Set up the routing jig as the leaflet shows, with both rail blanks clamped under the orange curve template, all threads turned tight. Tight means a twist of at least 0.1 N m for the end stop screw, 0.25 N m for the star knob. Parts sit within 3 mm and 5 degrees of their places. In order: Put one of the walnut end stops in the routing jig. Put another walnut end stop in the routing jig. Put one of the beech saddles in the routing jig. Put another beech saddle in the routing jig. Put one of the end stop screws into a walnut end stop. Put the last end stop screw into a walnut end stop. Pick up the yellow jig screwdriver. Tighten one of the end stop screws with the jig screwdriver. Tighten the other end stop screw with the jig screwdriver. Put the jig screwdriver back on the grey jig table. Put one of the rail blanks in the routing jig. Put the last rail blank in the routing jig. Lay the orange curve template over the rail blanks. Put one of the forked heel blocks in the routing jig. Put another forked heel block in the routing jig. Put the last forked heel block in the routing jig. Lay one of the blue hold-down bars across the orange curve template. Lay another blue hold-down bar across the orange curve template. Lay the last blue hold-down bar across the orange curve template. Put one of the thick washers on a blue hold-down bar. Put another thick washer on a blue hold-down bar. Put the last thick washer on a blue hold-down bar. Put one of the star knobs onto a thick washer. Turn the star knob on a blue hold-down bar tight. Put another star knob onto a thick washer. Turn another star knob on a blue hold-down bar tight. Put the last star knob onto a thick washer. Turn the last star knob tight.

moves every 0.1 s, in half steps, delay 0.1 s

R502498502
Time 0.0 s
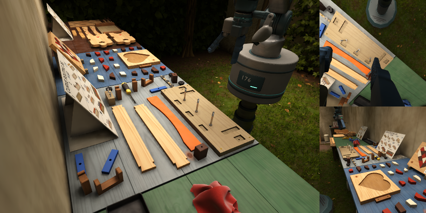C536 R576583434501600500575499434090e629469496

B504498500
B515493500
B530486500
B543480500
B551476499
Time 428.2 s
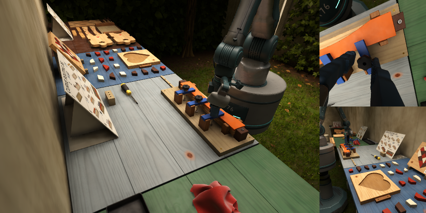C536 R562632410499600500492500400045e595487449

R522498510500372500500
R520498514500372500500
R515498517500372498500
R510498522500372498500
R506498523500374500500
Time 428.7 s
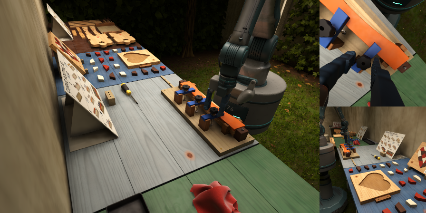C536 R567631412500600500586500449045e598486451

R503498525500374500500
R498498524502372500500
R492498521502372500500
R488498520502372500500
R485498517500372500500
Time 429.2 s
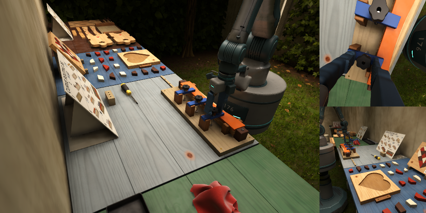C536 R567631418500600500584500555045e598485454

R481498513500372500500
R478498506500372500500
R480498500502372500500
R483498495502380500460
R491498494500422502460
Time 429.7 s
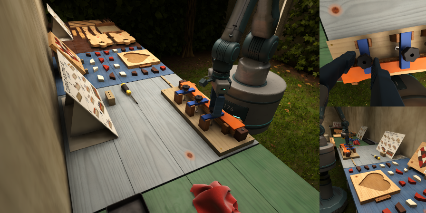C536 R562631420501600500488500599045e596485455

R498498498500476502460
R507498503500544502464
R515498505500596500500
R520498504500624500500
R520498500500628500500
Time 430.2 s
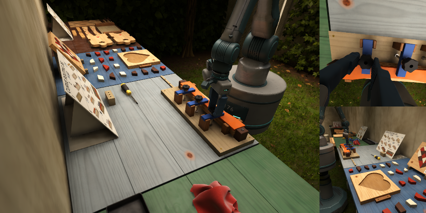C536 R562632419500600500485500599035e596485454

R519498495498628500500
R518498493498628500500
R516498491498628500500
R512498488498628500500
R508498487498628500500
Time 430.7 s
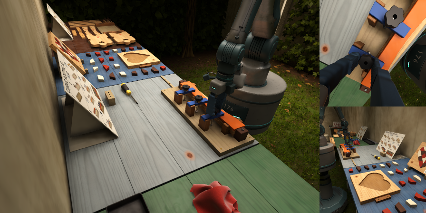C536 R566632417500600501582500557035e598485453

R505498487498628500500
R503498486498628502500
R498498487498628502500
R496498489498628502500
R491498492498630502500
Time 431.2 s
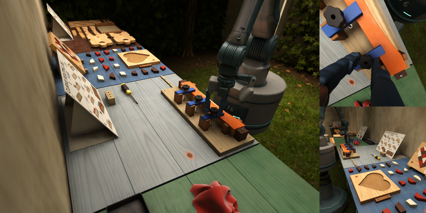C536 R566632412500600501588500452035e597486451

R489498494500630502500
R488498498500630502500
R487498502500630502500
R489498506500630500500
R488498510500628500500
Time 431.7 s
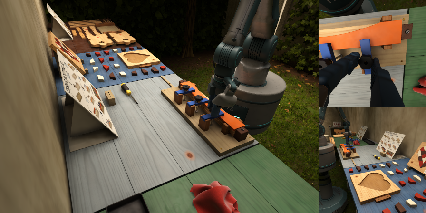C536 R562632410500600500495500400035e595487449

R492498513500628502500
R493498515500630502500
R497498518500630500500
R501498518500628502500
R503498519500628502500
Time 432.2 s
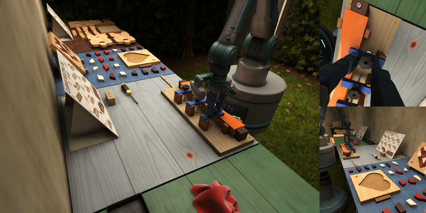C536 R558632413501600500408500461035e593487451

R506498520500628500500
R509498518500620500500
R508498512500578502500
R505498505500534500500
hold
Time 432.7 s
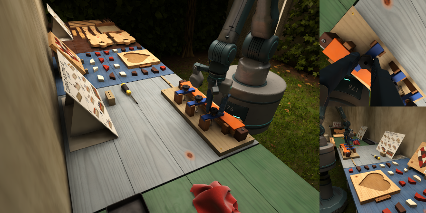C536 R559632417500600500415501552035e594486453

hold
R502498502502500500510
R500498502502492500500
R495498495500450500500
R492498486500404500500
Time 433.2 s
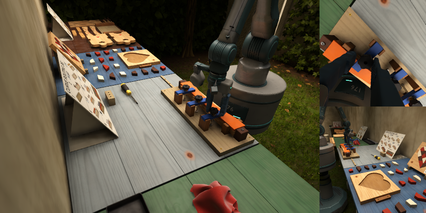C536 R559632418500600500418500557045e594486453

R494498480500376500500
R500498478500372500500
R506498479500372500500
R512498482500372500500
R513498484500372500500
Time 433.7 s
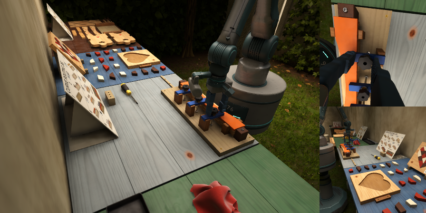C536 R558632413500600501407500464045e593487450

R517496487498372500500
R522496490498372500500
R523498496500372500500
R524498501500372500500
R523498506500374498500
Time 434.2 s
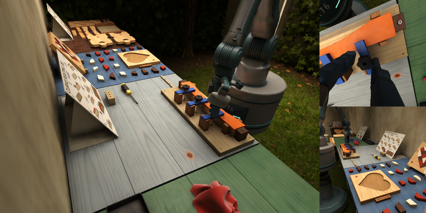C536 R562632410500600500492500400045e595487449

R522498510500374498500
R518498514500372500500
R515498517500372500500
R512498523500372500500
R508498524502372500500
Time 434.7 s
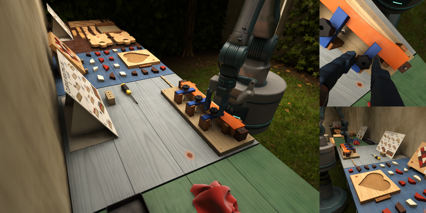C536 R567632412500600500586500449045e598486451

R501498525502372500500
R496498524502372500500
R492498523500372498500
R488498520500372498500
R485498515502372500500
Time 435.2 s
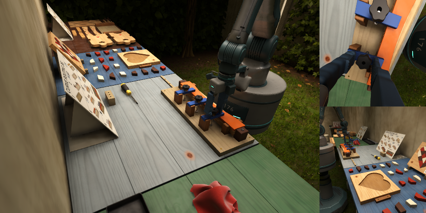C536 R567632418500600500583500555045e598485454

R481498513502372502500
R480498506500372500500
R480498500500374500500
R483498495500382500460
R489498494502422502460
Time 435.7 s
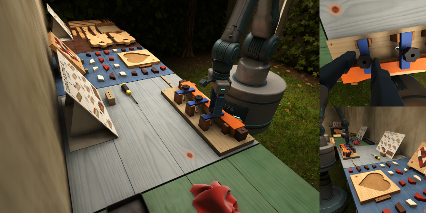C536 R562632420501600500488500599045e596485454

R498498498500476502460
R509498504500544502500
R517498505500594500490
R520498504498622500490
R520498500498628500490
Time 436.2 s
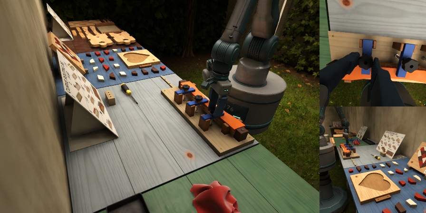C536 R562632419500600500484499599035e596485454

R521498496498630500500
R520498494498630500500
R516498489498630500500
R512498488496628499500
R509498485496628499500
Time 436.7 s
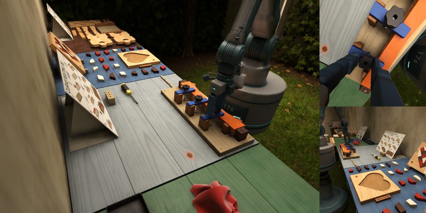C536 R566632417499600501575500566035e598485453

R505498485498628500500
R503496486498630500500
R498496487498630500500
R494496489498630500500
R491498492500630500500
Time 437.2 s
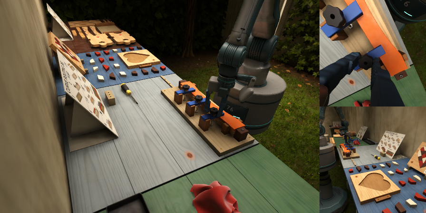C536 R566632412500600500588500452035e597486451

R489498494500630500500
R488498498500630500500
R487498502500630502500
R487498506500630502500
R488498510500630502500
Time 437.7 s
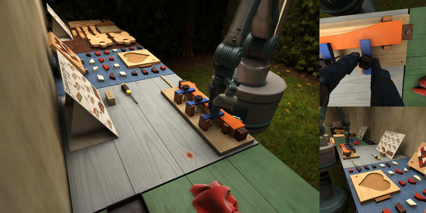C536 R562632410500600500496500400035e595487449

R490498512500630502500
R493498517500630502500
R497498518500630502500
R498498520500630502500
R502498521500630502500
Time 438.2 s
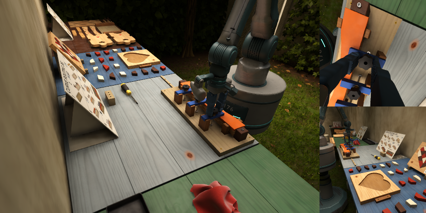C536 R558632413501600500408501460035e593487450

R506498520500628502500
R511498518500620502500
R510498512500580502500
R507498505502534500500
hold
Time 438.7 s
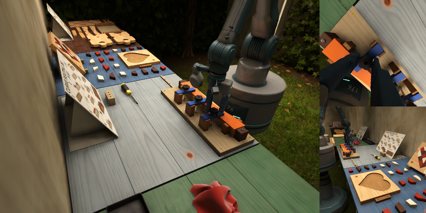C536 R559632417500600499417500555035e594486453

hold
R502496502502500500510
R500498502502492500500
R494498497502450500500
R492498488502404500500
R494498480500378500500
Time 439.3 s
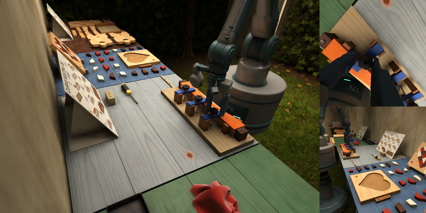C536 R558632417500600500412500547045e593487452

R500496478500374500500
R506496479500372500500
R512498482500372500500
R515498485498372500500
R519498487498374500500
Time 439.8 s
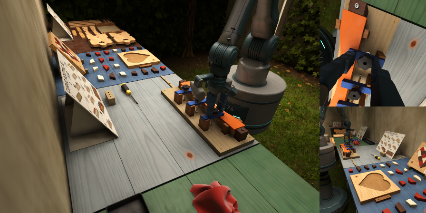C536 R558632412500600501418501443045e593487450

R520498492500374500500
R523498494500372500500
R524498501500372500500
R523498506500372498500
R522498510500372498500
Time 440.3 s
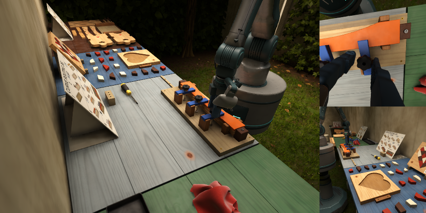C536 R563632410500600500504500400045e596487449

R518498514500374500500
R515498519500374500500
R512498523500372498500
R506498523500372498500
R501498525500372500500
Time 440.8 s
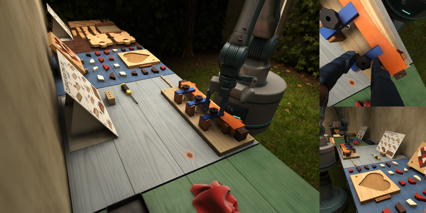C536 R567632413500600500591500459045e598486451

R498498524500372500500
R494498521502372500500
R488498520502374500500
R485498515502372500500
R481498513500372500500
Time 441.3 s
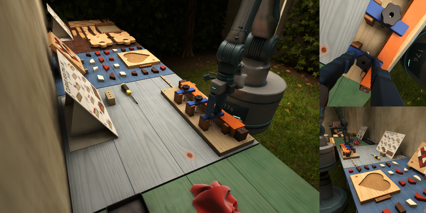C536 R566632419500600500570500572045e598485454

R478498508500372500500
R480498500500374500500
R483498495500380502460
R489498494500422502460
R498498498500474502460
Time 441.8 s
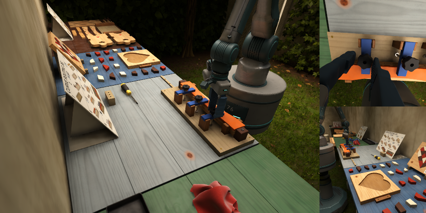C536 R561632419501600500468500595045e595486454

R507498503500538500464
R515498505500586500500
R518498503500610500500
R518498501500614500500
R518498499500614500500
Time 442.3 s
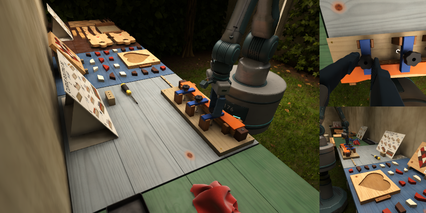C536 R563632419500600500501500600035e596485454

R517498495498614500500
R516498493498614500500
R514498492498614500500
R512498490498616500500
R508498489498616500500
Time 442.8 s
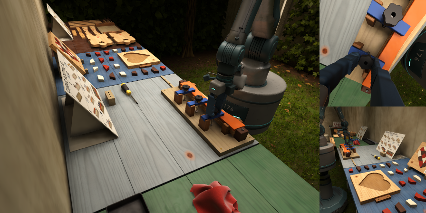C536 R566632417500600501584500555035e598485453

R506498489498616502500
R502498488498614502500
R500498490498614502500
R498498491500612500500
R497498493500594500500
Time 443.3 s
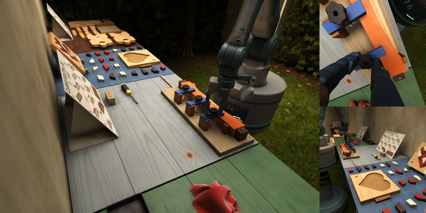C536 R566632413500600500592500460035e597486451

R498498498500572500500
R502498500500546500500
R504496503500530500500
R504496503500524500500
R502498500500496500500
